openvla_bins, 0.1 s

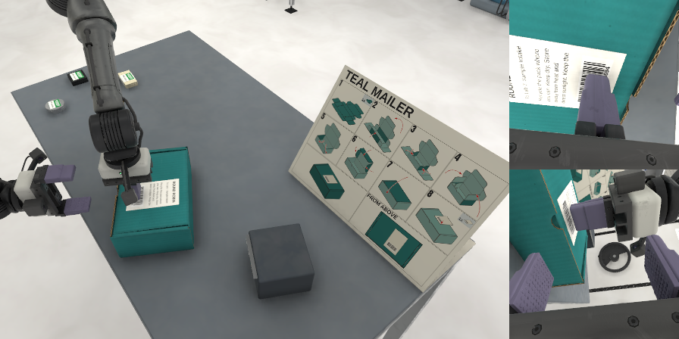R -378 43 824, 99 -10 9, 0 -68 -74, 94. L -262 46 850, 0 68 73, -99 10 -9, 0. Base. Camera 751, 0 -68 -73

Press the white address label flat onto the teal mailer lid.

128 128 128 128 128 128 255 128 129 130 128 128 128 1 128 128 128
